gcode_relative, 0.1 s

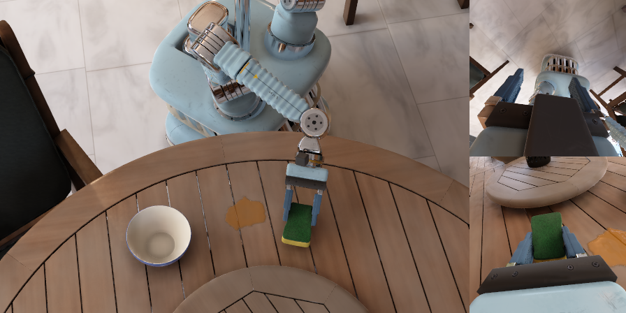R 507 -555 50, 36 -81 -46, -91 -41 0, 55. L 424 202 129, 0 0 -100, 0 -100 0, 94. Camera 844 -1316 1686, -29 43 -86, 82 57 0

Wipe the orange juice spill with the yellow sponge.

T1 G91 G1 X-14.8 Y-2.4 Z-2.6 A-0.2 B0.4 C3.4 S52.6
